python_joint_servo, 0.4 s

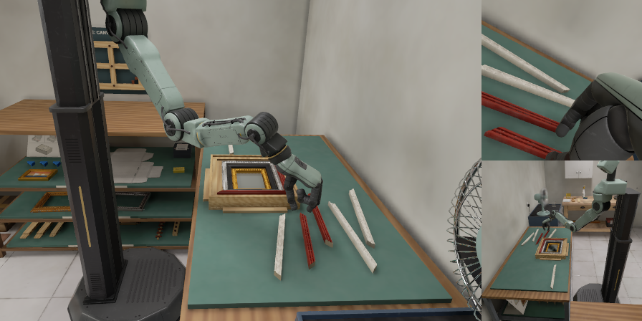R joints 48 39 69 18 -74 -27, 624 -487 110, 3 0 -100, 94 -34 3, 12, tips 19 35 148, 21 78 150, 8 53 90, -13 48 80. Torso joints 681. Base. Camera 345 -1307 614, 11 91 -40, 99 -10 4
arm.servo_j([0.839, 0.684, 1.204, 0.318, -1.294, -0.478])
arm.gripper.move(0.012)
arm.move_thumb(0.019, 0.035, 0.148)
arm.move_index(0.021, 0.078, 0.150)
arm.move_middle(0.008, 0.053, 0.090)
arm.move_ring(-0.013, 0.048, 0.080)
torso.move(0.681)
base.move(0.000, 0.000, 0.000)

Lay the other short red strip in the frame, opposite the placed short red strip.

arm.servo_j([0.868, 0.810, 0.907, 0.446, -1.200, -0.750])
arm.move_thumb(0.019, 0.034, 0.148)
arm.move_ring(-0.014, 0.049, 0.079)
